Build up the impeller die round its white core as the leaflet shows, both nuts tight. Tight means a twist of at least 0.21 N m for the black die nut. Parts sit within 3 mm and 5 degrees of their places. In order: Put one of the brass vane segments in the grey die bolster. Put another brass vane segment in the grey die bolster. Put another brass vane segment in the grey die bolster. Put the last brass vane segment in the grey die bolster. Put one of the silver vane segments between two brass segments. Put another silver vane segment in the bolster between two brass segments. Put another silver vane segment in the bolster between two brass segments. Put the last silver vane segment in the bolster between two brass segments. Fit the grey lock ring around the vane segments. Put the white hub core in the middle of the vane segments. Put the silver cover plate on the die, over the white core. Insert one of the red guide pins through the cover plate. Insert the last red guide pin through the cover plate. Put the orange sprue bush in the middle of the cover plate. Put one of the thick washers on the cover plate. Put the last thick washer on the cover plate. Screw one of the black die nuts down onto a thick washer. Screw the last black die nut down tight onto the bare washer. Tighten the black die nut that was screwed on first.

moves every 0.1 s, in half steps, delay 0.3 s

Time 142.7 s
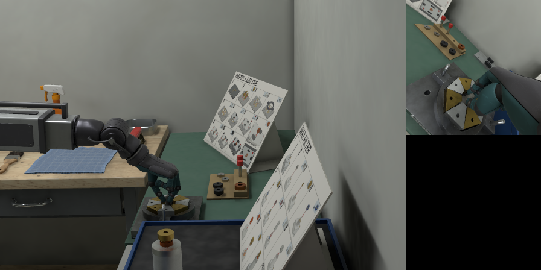C517 R470659621504600501599495512004t515538622i524558622m506556623r492528565l483531556e417609614

Rt500496500i500504501m500506500
Rt500491500i500509501m500511500r500501505l500501504
Rt500489500i500511500m500513499r499501506l500500505
Rt500489500i500510500m500511500l500500509
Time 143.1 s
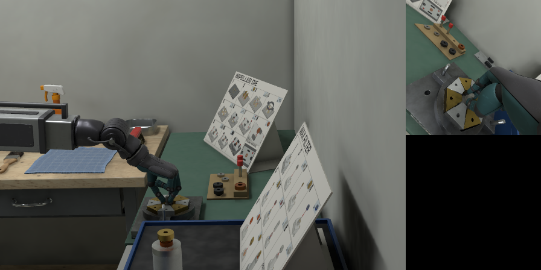C517 R470660621504600501599496512009t514536622i523561623m506559623r492528565l483531556e417609614

Rt501486500i500509499m500509500r500502508l499501507
Rt501484500i500510499m500509500r500501503l500500506
Rt501482499i500511499m500510500r500501503l500500505
Rt500481498i500511500m500511500r500501503l500501504
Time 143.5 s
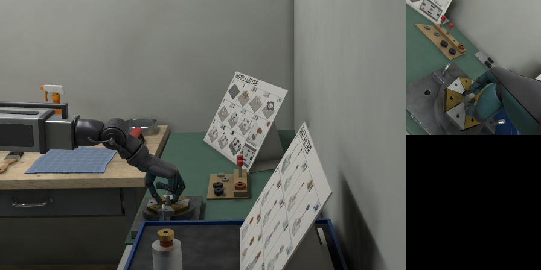C517 R470660621504600501599496512032t515525622i523572624m506572623r491529572l483531563e417609614

Rt500482498i500509500m500511500
Rt500491500i500510499m500511500l500501502
Rt500497502i500510498m500510500
Rt499497502i500511497m500510500
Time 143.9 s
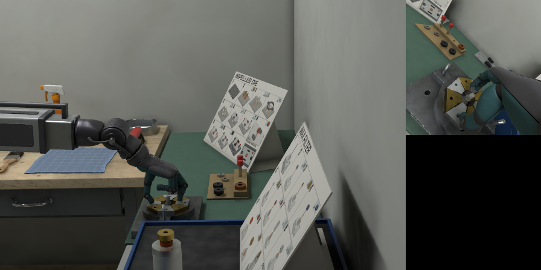C517 R470660621504600501599496512072t515500620i523588623m506587623r492531578l482532570e417609614

Rt500493501i500510497m500511500
Rt500491500
Rt500495500m500505500
Rt500499500
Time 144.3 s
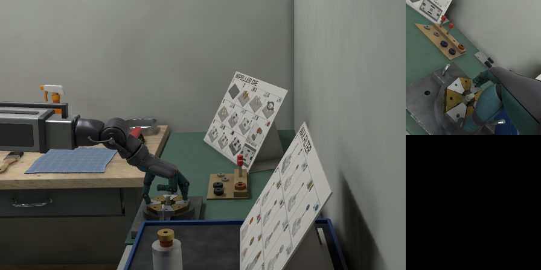C517 R470660621504600501599496512091t515494622i523601620m506600623r492531579l482532570e417609615

R501492501
R501474501
R501460501
R501458501500502500500
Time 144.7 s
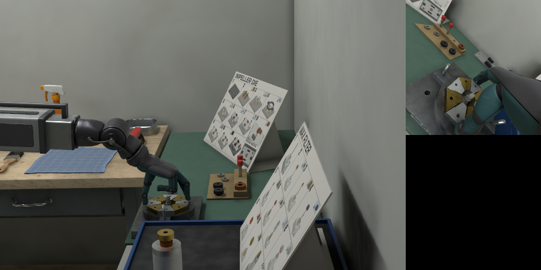C517 R470659621504600501599496512093t515489622i523604619m507605623r492531579l482532570e417608615

R501466501
hold
R501498501
hold
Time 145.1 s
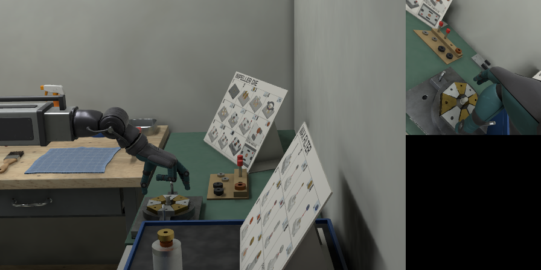C517 R470651621505600501599495511093t515490622i523604619m507605623r492531579l482532570e417602615

hold
B503498500
B512491500
B525482500
B534475500
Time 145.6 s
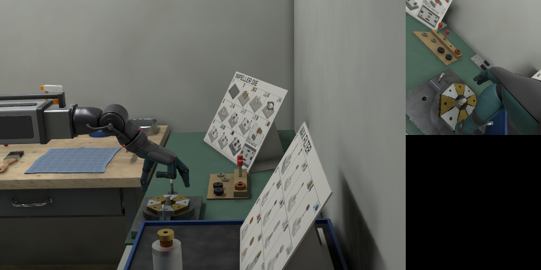C517 R470650621505600501599495511093t515490622i523604619m507605623r492531579l482532570e417601615

B537473500
B534475500
B525481500
B512491500
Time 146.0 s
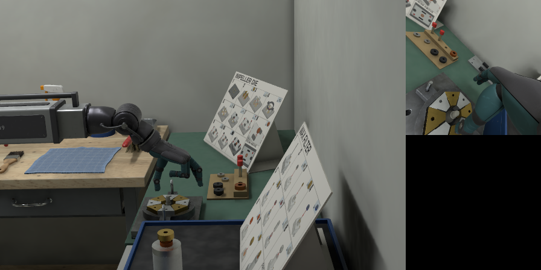C517 R485651621504600501599496511093t515490622i523604619m507605623r492531579l482532570e434601614

hold
hold
hold
hold
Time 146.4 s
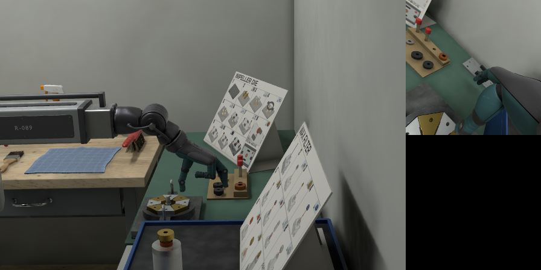C517 R496651620504600501599496511093t515490622i523604619m507605623r492531579l482532570e442601614

hold
hold
hold
R521500499500502500500
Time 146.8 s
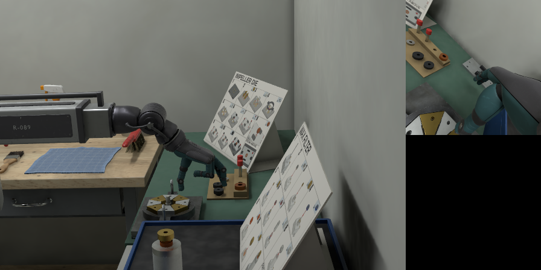C517 R496650620504600501599495511093t515490622i523604619m507605623r492531579l482532570e442601613

R545500498499504501500
R571500495499506501500
R588500496500506503500
R596500493500508503500
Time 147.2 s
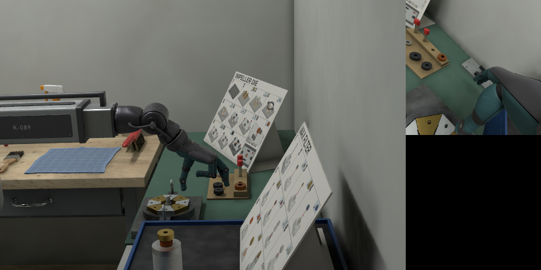C517 R500650619504600501599496509093t515490622i523604619m507605623r492531579l482532570e446601614

R599502493500508500500
R599504493500508500500
R599510493499508501500
R596520493499508501500
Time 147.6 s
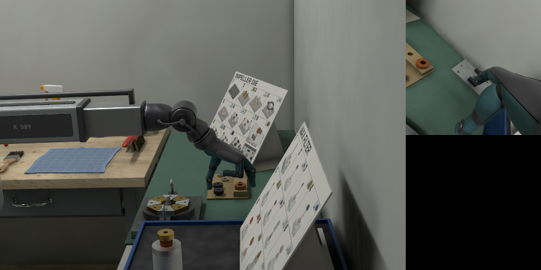C517 R520650618502600501600498504093t515490622i523604619m507605623r492531579l482532570e467601613

R592532494500508500500
R585540496499508499500
R576542495497506500500
R558536497500504500500
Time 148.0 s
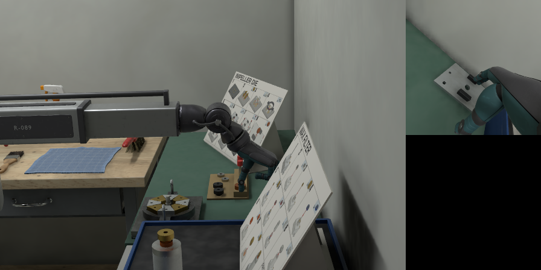C517 R539654616500600501600500499093t515490622i523604619m507605623r492531579l482532570e484602613

R540526498500504500500
R518512499
hold
hold
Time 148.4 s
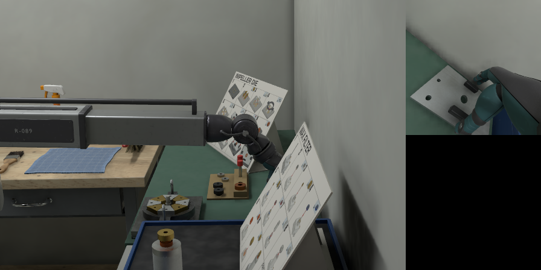C517 R554662615499600500600501494093t515490622i523604619m507605623r492531579l482532570e502610614

hold
R501500501
R501508501
R500522500500500497500
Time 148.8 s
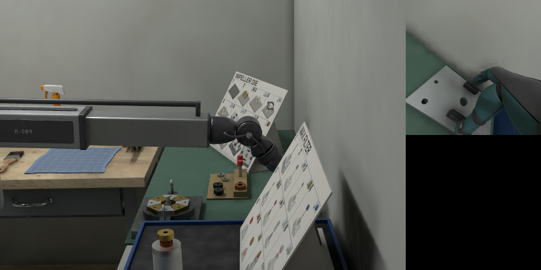C517 R555663615500600500600500494093t515490622i523604619m507605623r492531579l482532570e503611614

R500530497
R501530499
R501522501
hold
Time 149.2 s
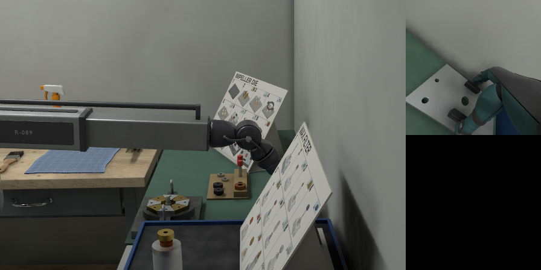C517 R555667615501600500600499494093t515490622i523604619m507605623r492531579l482532570e502615613

Ri500499501
hold
Ri500497501
Rt500504500i500498501m500496500
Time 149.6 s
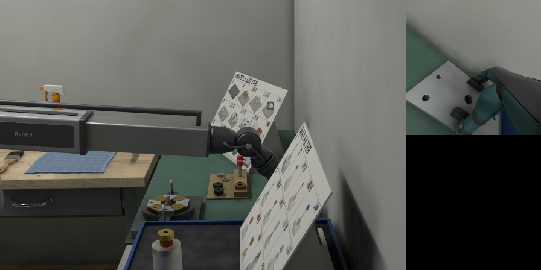C517 R555670615501600500600499494093t515490622i523605618m507605623r492531579l482532570e502617613

Rt500505500m500495500
Rt500505500m500495500
Rt500507501i500495502m500496501r500500499
Rt500525502i500486504m500487501r500499496l501499498
Rt501542499i499478505m499478501l501499496
R496492501t502548496i499476505m499475500r500499496l502499496
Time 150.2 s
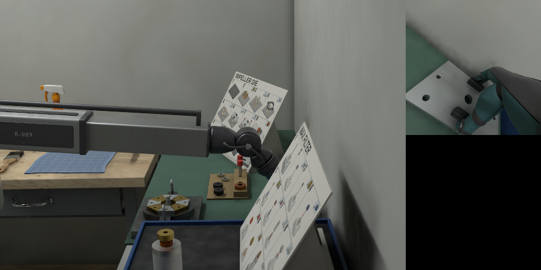C517 R555670615501600500600499494093t515493622i524605619m507602623r492531578l482532570e502617613

R487476501t502548495m499475499r500499496l502499496
R469462502r500499496l501499496
R438454505500500500500t502549495r500499496l501499496
R415450507r500499496l501499496
R404452507m500476499r500499496l501500497
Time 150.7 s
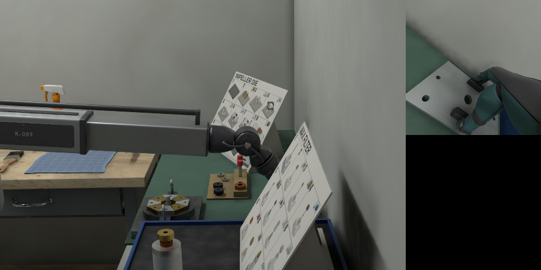C517 R553667615501600500600499494093t515494623i524603619m506601623r492530574l483531565e499614614

R401458507r500499496
R401460507500500503500r500499496l500501498
R401458507
R402458509r500500496l500501499
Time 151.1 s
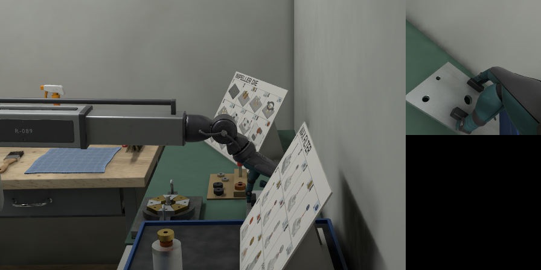C517 R534658616501600500600499494093t515494623i524603619m506600623r492529569l484530560e479606615

R404460507
R407462507
R421466507
R442474506
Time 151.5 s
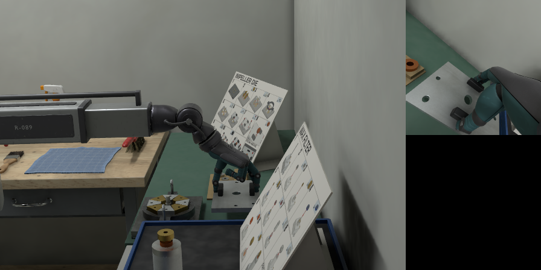C517 R513651617500600500600500494093t515494623i524603619m506600623r492528566l483531557e457600616

R465484504r499501498
R487490501
hold
hold
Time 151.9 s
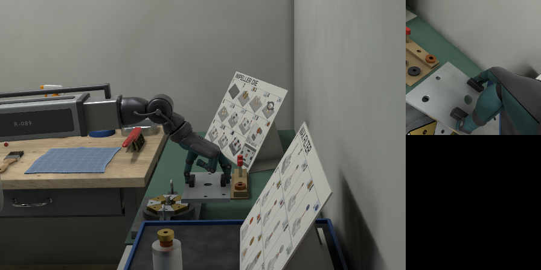C517 R497645618500600500600500494093t515494623i524603619m506600623r492528565l483531557e444596617

hold
B497502500
B489509500
B479518500
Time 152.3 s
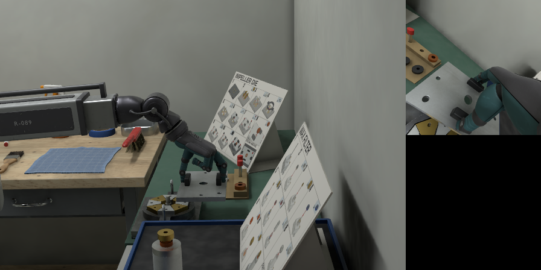C517 R496645618500600500600500494093t515494623i524603619m506600623r492529565l483531557e444596617

B472524500
B472525501
B478519501
B488510500
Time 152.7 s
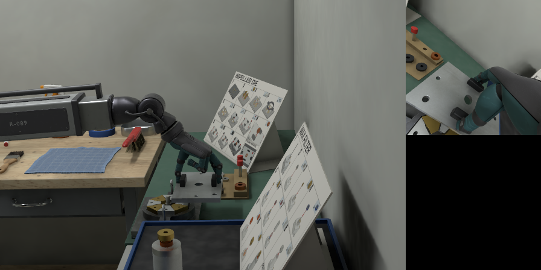C517 R489645619499600500600501494093t515494623i524603619m506600623r492529565l483531557e433596618

hold
hold
hold
hold
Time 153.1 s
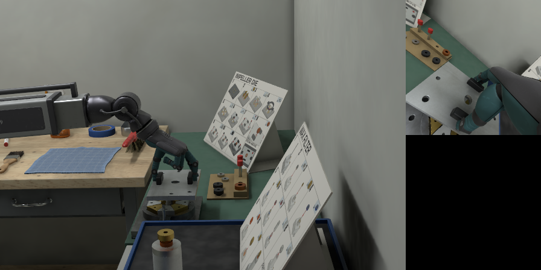C517 R477644621500600500600500494093t515494623i524603619m506600623r492529565l483531557e426596619

hold
hold
hold
R500494500
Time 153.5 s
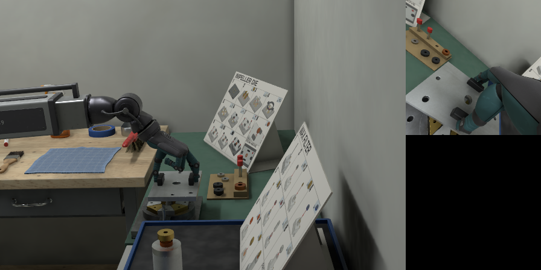C517 R478645621500600500600500494093t515494623i524603619m506600623r492529565l483531557e425596619

hold
hold
hold
hold
Rt503548495i498478504m500475500r500500498
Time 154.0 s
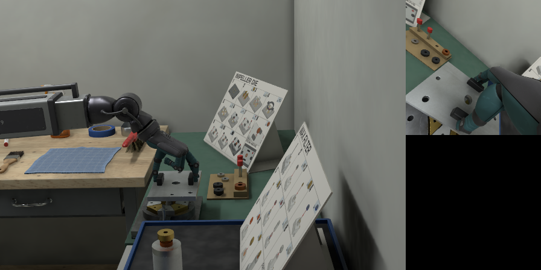C517 R478645621500600500600500494093t515494623i524603619m506600623r492529565l483531557e425596619

R499494501
hold
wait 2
R487498501
R475502502500500497500
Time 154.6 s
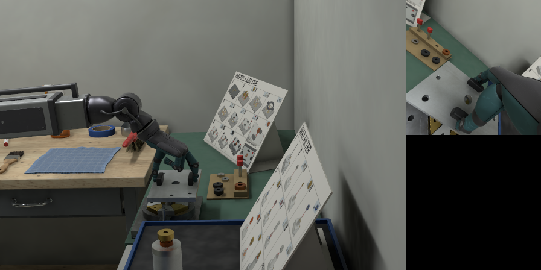C517 R478645621500600500600500494093t516494623i523603619m506600624r492529565l483531557e425596619

R470502504
R473502504
R486500503500498500500
hold
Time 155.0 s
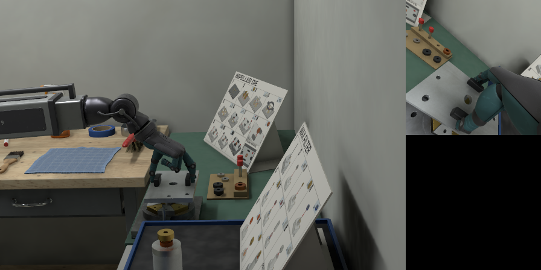C517 R474646621501600500600499494093t516494623i523603619m506600624r492529565l483531557e420597619

hold
hold
R500498500
R500502500
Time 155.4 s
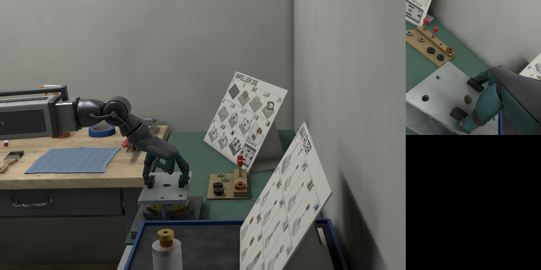C517 R471647621501600500600499495093t516494623i523603619m506600624r492529565l483531557e418597619

R500506500
R500506503
R500506503
R500504500
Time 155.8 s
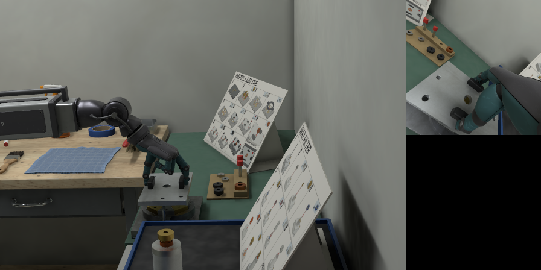C517 R471648621501600500600499495093t516494623i523603619m506600624r492529565l483531557e418599619

R500504500t501549495m500475499
R500504500
R501506501
R501506501
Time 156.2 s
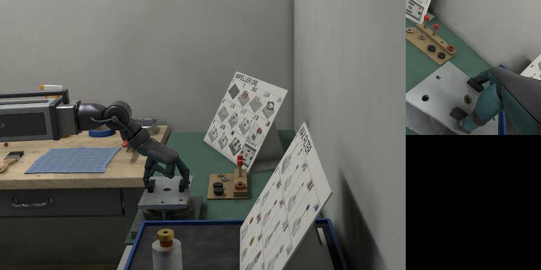C517 R471650621501600500600499495093t516494623i523603619m506600624r492529565l483531557e418600619

R499504501
R499504501
R500504500
R500506500
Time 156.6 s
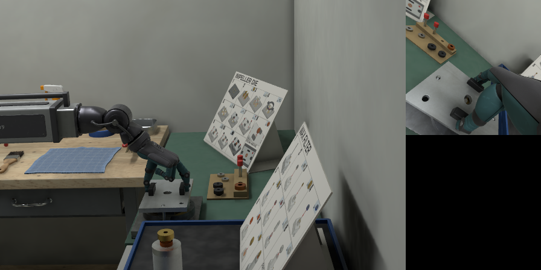C517 R471652621501600500600499495093t515494623i523603619m506600624r492529565l483531557e418602619

R500506500
R500504503
R500504503
R500504500
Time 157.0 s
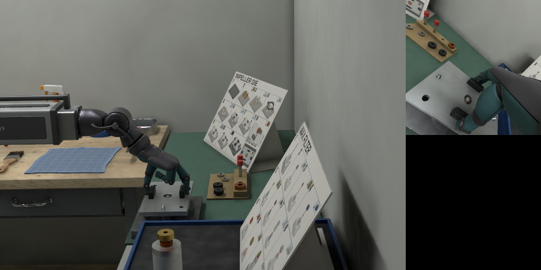C517 R471654621501600500600499494093t516494623i523603619m506600624r492529565l483531557e418604619

R500502500
hold
R500500500500502500500t500548495i499479504
hold
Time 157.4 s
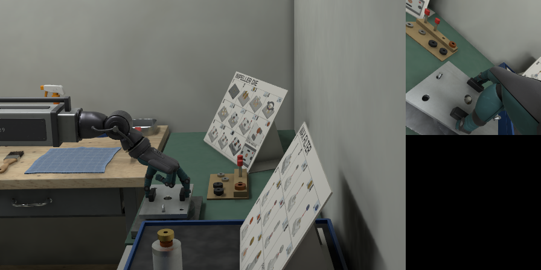C517 R471656621501600500600499494093t516494623i523603619m506600624r492529565l483531557e419605619

hold
R501496501500500500500
hold
hold
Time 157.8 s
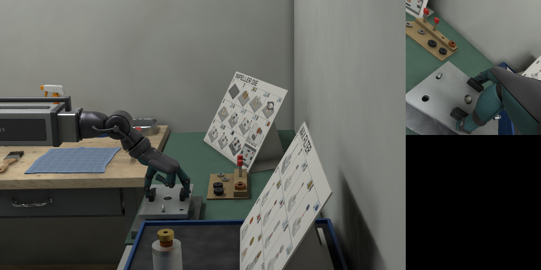C517 R471656621501600500600499493093t515494623i524603619m507600624r492529565l483531557e419605619

R500496500
hold
R501496501
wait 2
Rt502547496i499480504m500476499
R501500501t500523501i499491502m500489500r500500499l501500500
Rt499500500i499500500m500501500r500500501l499500500
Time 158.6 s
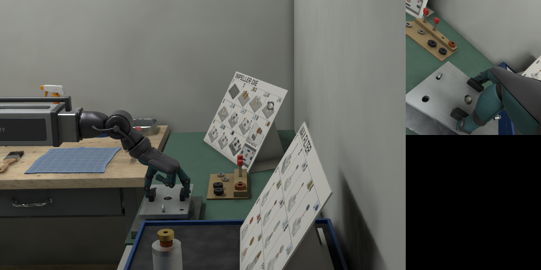C517 R471656621501600501600499493093t515494623i524603619m507601623r492529565l483531557e419605619

R500492500t500501500i500499500r499500500l500500501
R500480500500498500500t500501500i500499500r500500499l500500501
R500474500r500500499l501500500
R500474500m500498500
R500480500
Rt500499500m500502500r500500503l500501504
